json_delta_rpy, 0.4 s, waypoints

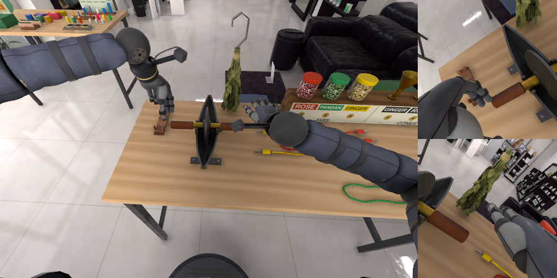R 527 -151 156, 25 -1 -97, 97 -4 25, 29, tips 55 104 74, 26 143 97, 4 153 102, -18 145 97, -40 123 85. L 561 145 197, -38 -8 -92, -93 0 38, 56, tips 14 -11 124, 23 -82 125, 6 -82 125, -10 -40 66, -21 -39 59. Base. Camera 127 0 587, 64 1 -77, 1 -100 0

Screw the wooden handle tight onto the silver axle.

{"right": {"position": {"x": -0.2, "y": 0.9, "z": 0.1}, "grip": 0.30, "thumb": {"thumb_x": 0.1, "thumb_y": -0.1, "thumb_z": 0.0}, "index": {"index_x": 0.4, "index_y": -0.3, "index_z": 0.3}, "middle": {"middle_x": 0.9, "middle_y": 0.1, "middle_z": 0.5}, "ring": {"ring_x": 0.2, "ring_y": 0.5, "ring_z": -0.3}, "little": {"little_x": 0.1, "little_y": 0.2, "little_z": -0.4}}, "left": {"position": {"x": -0.2, "y": 1.1, "z": -1.2}, "thumb": {"thumb_x": 0.1, "thumb_y": 0.8, "thumb_z": -0.1}, "index": {"index_x": -0.7, "index_y": 0.1, "index_z": -0.2}, "ring": {"ring_x": 0.0, "ring_y": 0.0, "ring_z": 0.1}, "little": {"little_x": 0.4, "little_y": 0.0, "little_z": 0.6}}}
